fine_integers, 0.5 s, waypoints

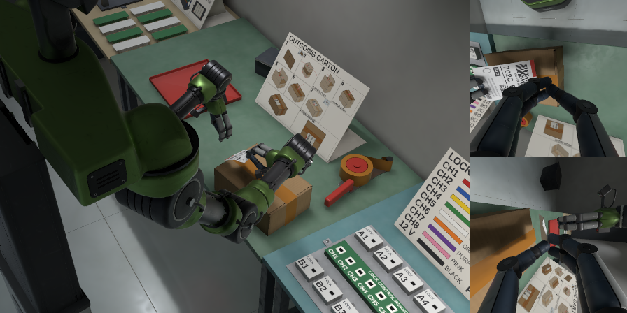R 607 154 218, -6 92 -39, -2 39 92, 0, tips 0 -7 144, 12 6 146, -12 6 146. L 599 297 206, 5 -33 -94, 13 94 -32, 0, tips 0 4 144, 12 -4 147, -12 -6 146. Base. Camera -266 -885 1513, 44 57 -69, 80 -60 1
60670,15441,21792,766,-25877,-17192,0,0,-695,14412,1152,595,14584,-1151,565,14573,59888,29727,20567,1847,30205,-5133,0,0,407,14447,1151,-381,14660,-1152,-576,14600,0,0,0

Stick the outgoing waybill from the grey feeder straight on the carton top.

60954,12493,17206,951,-26977,-15278,0,0,118,14055,1152,-27,14323,-1152,-24,14326,60198,24052,18070,1620,30586,-3127,12,0,371,14369,1151,-216,14608,-1151,-583,14601,-3,-9,-1
